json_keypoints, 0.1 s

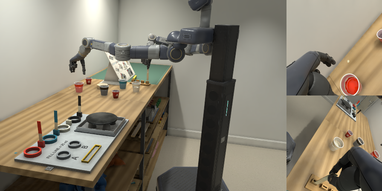R 533 -69 145, 0 0 -100, -39 92 0, 0, tips 15 39 124, 17 52 126, 6 44 68, -10 41 61, -22 40 55. L 716 443 145, 0 0 -100, -98 -21 0, 88, tips 15 4 125, 23 -98 125, 6 -101 125, -10 -40 66, -22 -39 60. Base. Camera -818 1478 538, 64 -71 -29, -74 -68 4
{"right": {"points": [532.8, -69.2, 264.6, 537.0, -77.9, 144.5, 529.2, -59.4, 144.6], "thumb": [15.1, 38.8, 124.2], "index": [16.5, 51.8, 125.6], "middle": [6.2, 43.7, 68.1], "ring": [-9.5, 40.7, 61.0], "little": [-21.5, 40.2, 55.1]}, "left": {"points": [715.6, 443.5, 264.7, 662.9, 431.9, 144.7, 768.6, 454.2, 144.7], "thumb": [15.4, 3.9, 124.6], "index": [23.1, -97.6, 125.4], "middle": [6.4, -100.7, 125.1], "ring": [-10.0, -40.1, 65.9], "little": [-21.6, -39.0, 59.7]}, "base": [0.0, 0.0, 0.000]}

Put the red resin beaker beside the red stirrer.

{"right": {"points": [533.0, -74.4, 305.1, 535.9, -82.5, 184.9, 529.6, -63.5, 185.2], "thumb": [15.9, 44.5, 122.5], "index": [17.4, 46.5, 123.8], "middle": [6.2, 43.7, 68.0], "ring": [-9.6, 40.8, 60.9], "little": [-21.3, 40.2, 55.0]}, "left": {"points": [715.5, 443.7, 240.5, 665.9, 428.1, 120.5, 765.1, 458.3, 120.4], "thumb": [15.4, 0.9, 124.6], "index": [24.2, -95.8, 125.5], "middle": [6.4, -98.7, 125.1], "ring": [-9.9, -40.1, 65.5], "little": [-21.6, -39.4, 59.3]}}
